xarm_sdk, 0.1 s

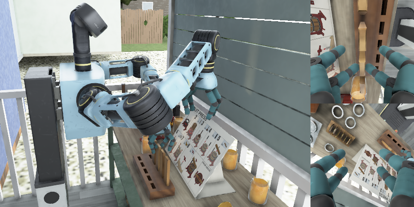R 388 -333 434, 0 0 -100, -62 79 0, 57, tips 19 -37 131, 19 37 132, -19 36 131, -19 -36 131. L 355 -68 163, 0 0 -100, -100 3 0, 57, tips 19 37 131, 19 -37 131, -19 -13 129, -19 13 129. Base. Camera -13 -1027 742, 31 89 -34, 94 -33 2
right.set_servo_cartesian([388.4, -333.3, 434.3, -180.0, 0.1, -141.8])
right.set_gripper_position(435)
right.move_thumb(18.6, -36.6, 131.2)
right.move_index(18.6, 36.8, 131.5)
right.move_middle(-18.6, 36.0, 130.9)
right.move_ring(-18.6, -36.2, 130.7)
left.set_servo_cartesian([354.7, -68.0, 163.1, -179.9, 0.1, -91.6])
left.set_gripper_position(436)
left.move_thumb(18.6, 36.6, 131.3)
left.move_index(18.6, -36.9, 131.0)
left.move_middle(-18.6, -12.6, 129.2)
left.move_ring(-18.6, 12.7, 129.2)
base.move(0.0, 0.0, 0.0)

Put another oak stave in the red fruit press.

right.set_servo_cartesian([388.4, -333.2, 434.4, -180.0, 0.1, -141.8])
right.set_gripper_position(432)
right.move_thumb(18.6, -36.4, 131.2)
right.move_index(18.6, 36.9, 131.5)
right.move_middle(-18.6, 36.3, 130.9)
right.move_ring(-18.6, -36.6, 130.7)
left.set_servo_cartesian([355.4, -68.1, 169.6, -179.9, 0.1, -91.6])
left.set_gripper_position(432)
left.move_thumb(18.6, 36.4, 131.3)
left.move_index(18.6, -36.7, 131.0)
left.move_middle(-18.6, -6.4, 127.6)
left.move_ring(-18.6, 6.5, 127.6)
base.move(0.1, -0.2, 0.0)
